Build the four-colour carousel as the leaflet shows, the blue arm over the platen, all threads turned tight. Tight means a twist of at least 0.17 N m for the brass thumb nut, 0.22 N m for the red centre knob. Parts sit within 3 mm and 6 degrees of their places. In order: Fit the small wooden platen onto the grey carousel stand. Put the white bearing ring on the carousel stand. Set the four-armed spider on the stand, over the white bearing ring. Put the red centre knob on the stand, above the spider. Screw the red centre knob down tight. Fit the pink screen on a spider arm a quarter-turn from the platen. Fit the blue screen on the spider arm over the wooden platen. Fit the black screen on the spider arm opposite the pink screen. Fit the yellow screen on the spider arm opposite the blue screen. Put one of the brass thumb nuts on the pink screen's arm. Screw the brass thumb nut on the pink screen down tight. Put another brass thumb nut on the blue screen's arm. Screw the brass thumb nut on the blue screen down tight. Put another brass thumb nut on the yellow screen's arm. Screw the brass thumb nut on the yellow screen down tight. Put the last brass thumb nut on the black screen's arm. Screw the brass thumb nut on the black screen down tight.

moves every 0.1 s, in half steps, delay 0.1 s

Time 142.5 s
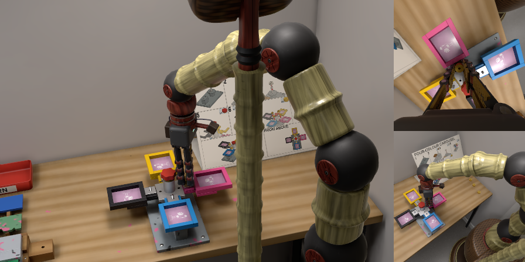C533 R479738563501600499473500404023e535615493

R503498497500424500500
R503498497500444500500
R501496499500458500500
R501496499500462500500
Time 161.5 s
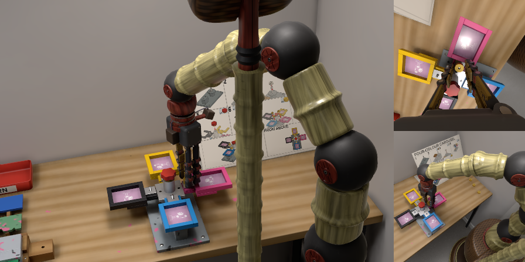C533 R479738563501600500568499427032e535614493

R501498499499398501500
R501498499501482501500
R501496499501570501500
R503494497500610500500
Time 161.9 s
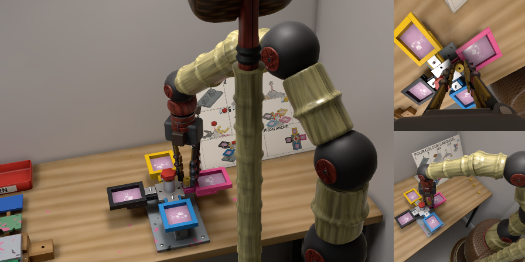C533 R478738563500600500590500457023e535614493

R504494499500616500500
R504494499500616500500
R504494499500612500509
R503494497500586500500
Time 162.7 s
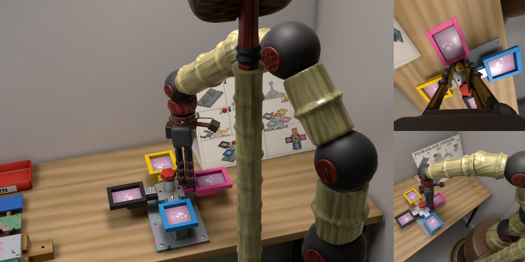C533 R479737563500600500482500402031e535614493

R501498499500528500500
R501498499500472500500
R503496497500414500500
R503496500500388500500
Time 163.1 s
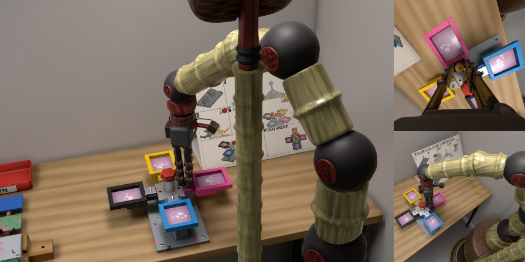C533 R479738563501600499487500401032e535614493

R503496500500382500500
R501498499500382500500
R500496497500382500486
R501496499500382500500
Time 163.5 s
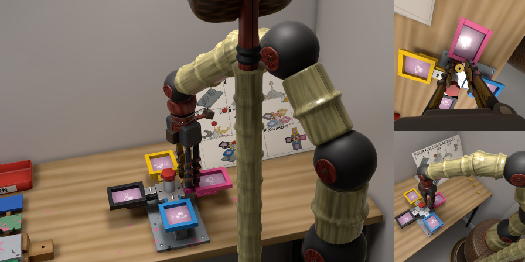C533 R479738563501600500568499427032e535614493

R501496499499400501500
R503496497499482501500
R503496497501570501500
R503496497503610500500
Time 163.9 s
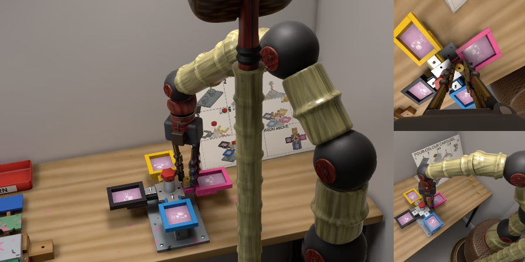C533 R479738563500600499591499458023e535614493

R501496499500618500500
R501496499500618500494
R503496500500612500510
R503496500500584500509
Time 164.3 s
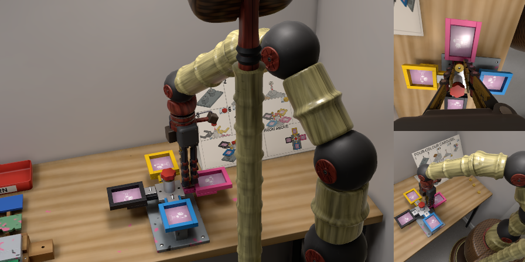C533 R479738563501600500525500403023e535614493

R503496500500554500500
R503496500500542500500
R503496497500540500500
R501496496501538501500
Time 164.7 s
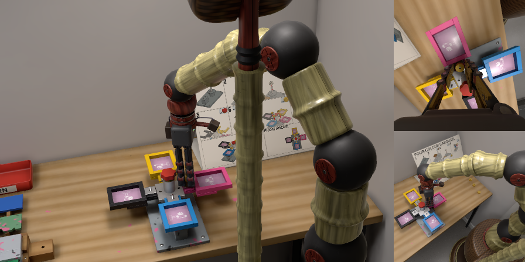C533 R479738563501600499482499402032e535614493

R503496497501526501500
R503498497500472500500
R501498499500414500500
R501498499500388500500
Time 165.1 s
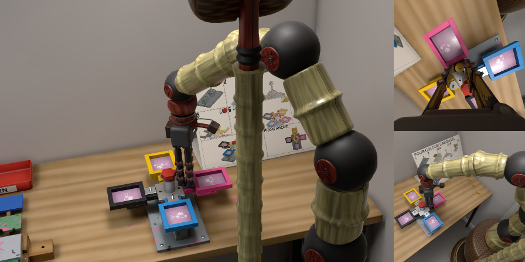C533 R479738563501600500487500401032e535614493

R501496499500382500500
R501496499500382500500
R501496499500384500486
R501496499500384500500
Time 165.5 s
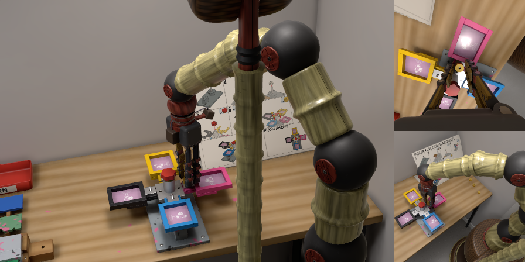C533 R479738563501600500568499427032e535614493

R501496499500398500500
R503496497500480500500
R503496497500570500500
R504496499500610500500
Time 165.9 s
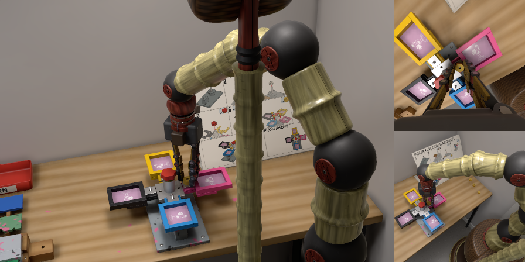C533 R478738563501600500591499458023e535614493

R504496499501618501500
R504496499500618500494
R504496499500618500510
R504496499500618500509
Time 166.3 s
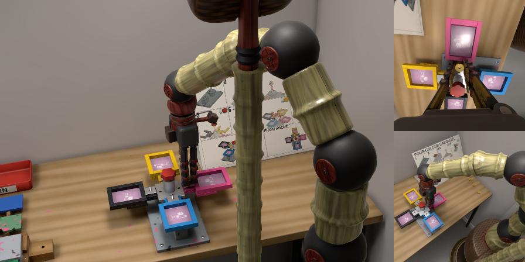C533 R478738563500600499525499403023e535614493

R503496497500602500500
R503496497500520500500
R503496500500436500500
R501498499500422500500
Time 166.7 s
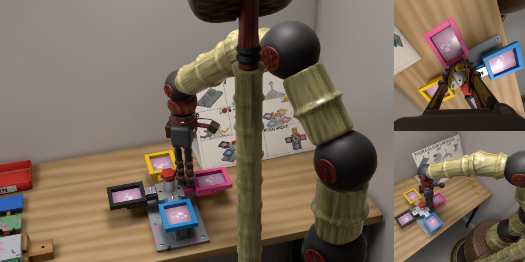C533 R479738563500600500486500401031e535614493

R501498499500444500500
R501496499500458500500
R501496499500462500500
R503496497500462500500
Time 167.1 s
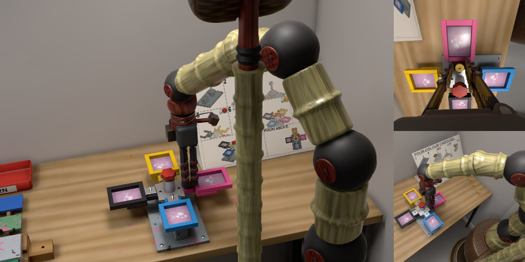C533 R479738563500600499529499404032e535614493

R503496497500456500500
R501496499500428500500
R501498499500400500486
R501498499501386501500
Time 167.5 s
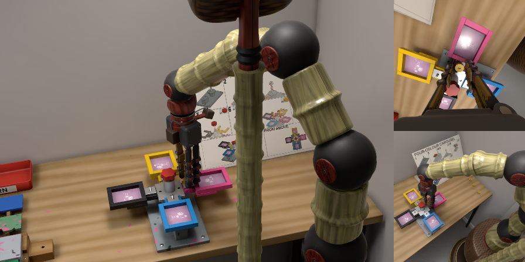C533 R479738563501600499569499427031e535614493

R501496499501392501500
R501496499500432500500
R503496500500476500500
R503496500500496500494
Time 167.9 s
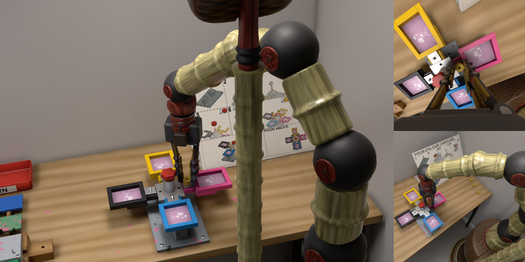C533 R478738563500600499598499482023e535614493

hold
R503496500500510500500
R503496500501550501500
R503496500501594501500
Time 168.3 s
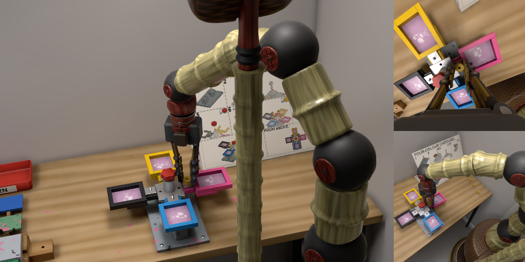C533 R478738563500600499597500475023e535614493

R503496500501616499500
R504496499501614499500
R504496499500586500500
R504496499500556500500
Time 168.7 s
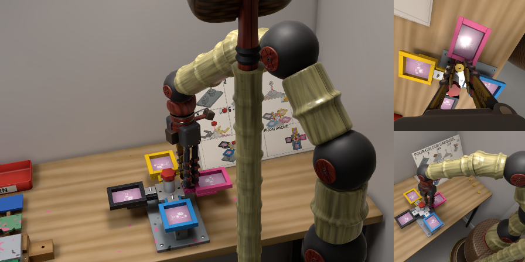C533 R479738563501600500550500414023e535614493

R504496499500544500500
R501496499500540500500
R501496499500500500500
hold
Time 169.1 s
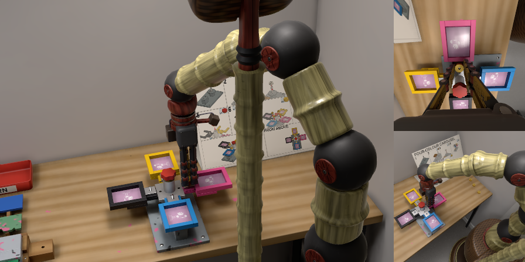C533 R479738563501600499523499403023e535614493

hold
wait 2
R503496497501500501510
R503496497500500500509
R501496499500500500500
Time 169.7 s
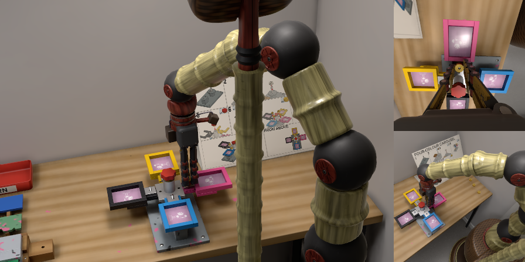C533 R479738563501600500530500405023e535614493

hold
hold
R503498497
hold
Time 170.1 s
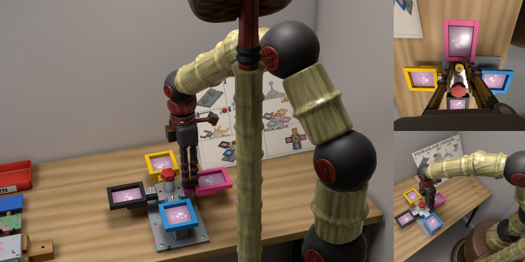C533 R479738563501600500530499405032e535614493

R503498497500488500500
R501496499500470500500
R501496499500448500500
R501496499501428501500
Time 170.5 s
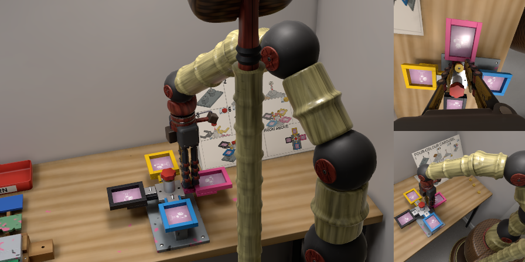C533 R479738563501600500540499408032e535614493

R501498499501428501500
R503498497500442500483
R503498497500464500500
R501496499500486500500
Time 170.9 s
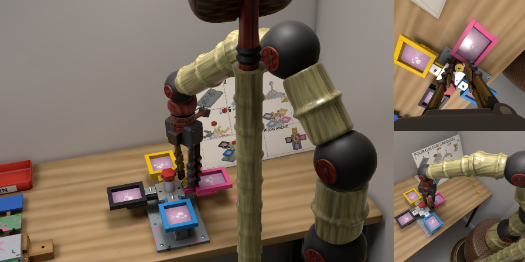C533 R479738563500600500579500439032e535614493

hold
hold
hold
hold
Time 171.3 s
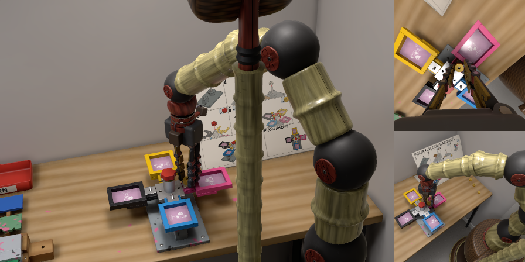C533 R479738563500600500583500444024e535614493

hold
hold
R504496499500500500490
hold
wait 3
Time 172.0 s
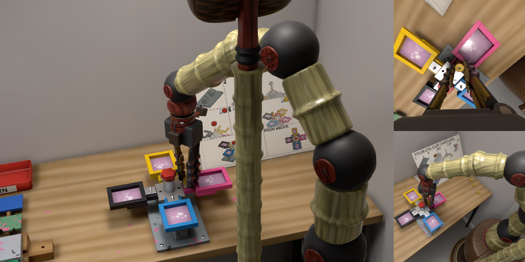C533 R478738563500600500583500444023e535614493

hold
hold
R504496499500512500500
R504496499500524500500
R504496499500530500500
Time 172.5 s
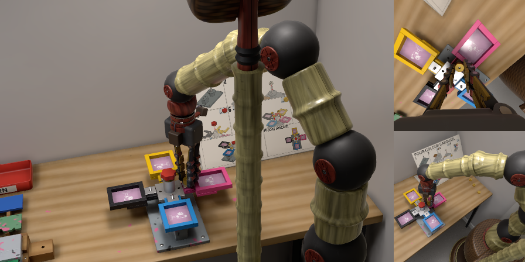C533 R478738563500600500581500441022e535614493

R504496499500530500500
R504496499500524500500
R504496499501516499500
R504496499501512499500
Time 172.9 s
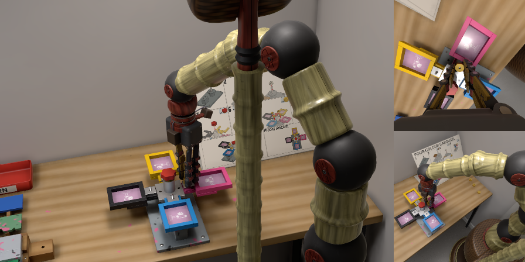C533 R478738563500600500568500426023e535614493

R503496497500510500500
R504498499500510500500
R504498499500512500500
R503498497500520500500
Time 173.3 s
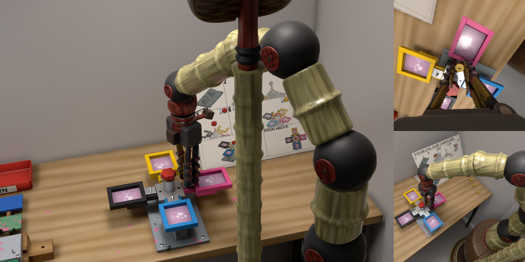C533 R478738563500600500562500421022e535614493

R503496497500528500500
R503496497500530500500
R503496497500528500500
R503496497500522500500
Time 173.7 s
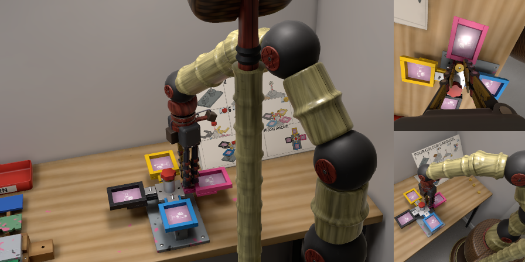C533 R479738563500600500547500412023e535614493

R503496497500514500500
R503496497500512500500
R503496497500510500500
R501496499500510500500
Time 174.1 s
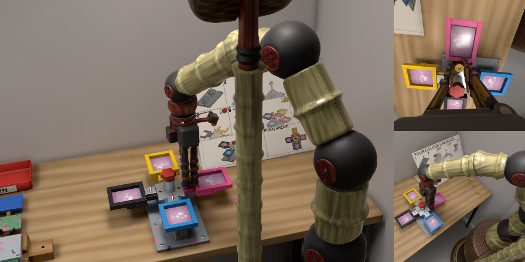C533 R479738563500600500535500406022e535614493

R501498499500512500500
R501498499500520500500
R501498499500526500500
R501496499500522500500
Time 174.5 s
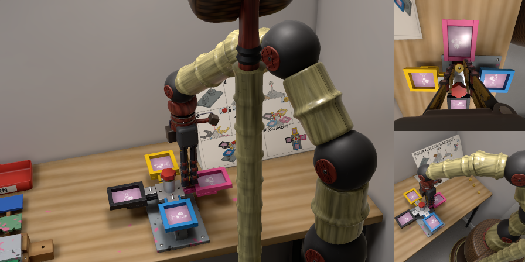C533 R479738563500600500526500403022e535614493

R501496499500494500500
hold
hold
hold
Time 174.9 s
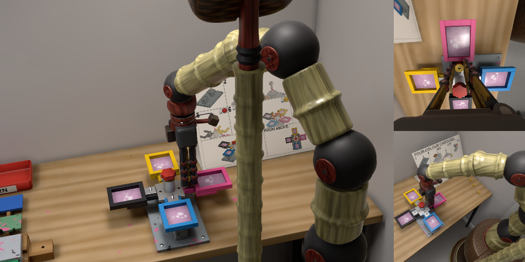C533 R479738563501600500523500403022e535614493

hold
R501496499501504501500
R501496499501510501500
R501496499500514500500
R501496499500512500500
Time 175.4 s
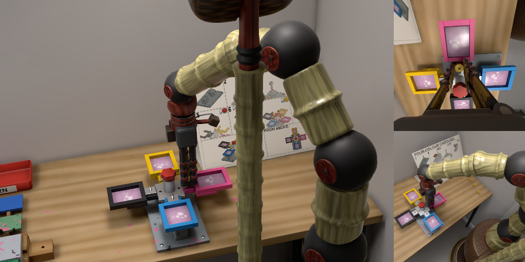C533 R479738563501600500519500402023e535614493

R501496499500508500500
hold
hold
R501496499501502501510
R501496499501502501509
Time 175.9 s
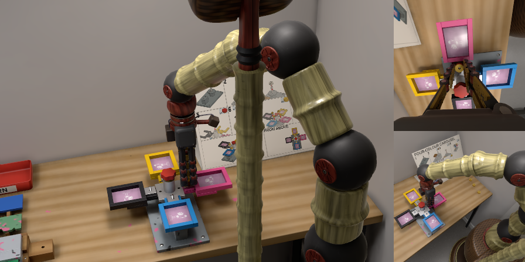C533 R479738563501600500516500401023e535614493

hold
hold
hold
hold
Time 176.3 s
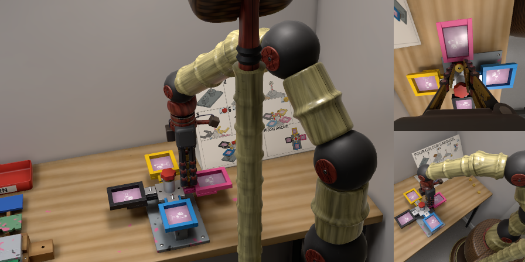C533 R479738563501600500515500401024e535614493

hold
hold
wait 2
R504488499
R508476497500502500500
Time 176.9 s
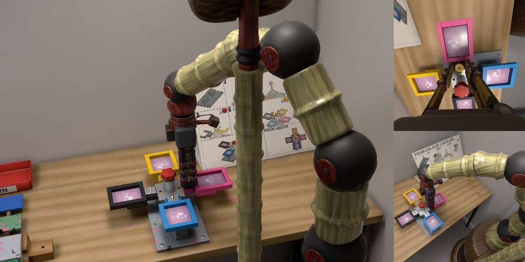C533 R479738563501600500515500401032e535614493

R523464497501504501500
R541458495503506503500
R565460497510508507500
R582470497518512513510
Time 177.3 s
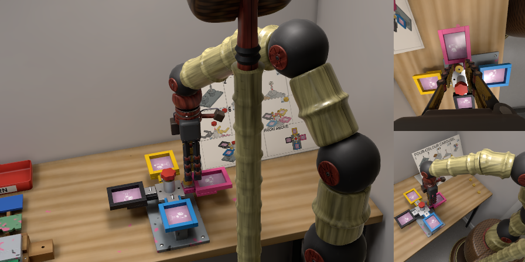C533 R483732563500600501512502401032e540611488

R588482494524514515500
R586490495527514515500
R589498498527514513500
R592504498524514510500
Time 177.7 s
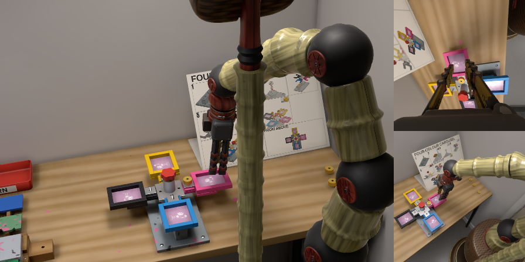C533 R501728562489598519501519402032e555608470

R599508496518516504500
R606510495510518499500
R609514495504518496500
R607518496501518493500
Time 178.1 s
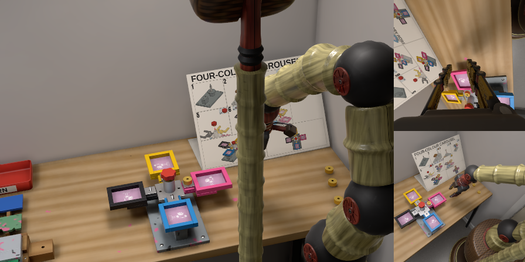C533 R523730562487593533489532406042e561609455

R606522495497518492500
R605522494493516493500
R603524492484516493500
R599524494477516492500
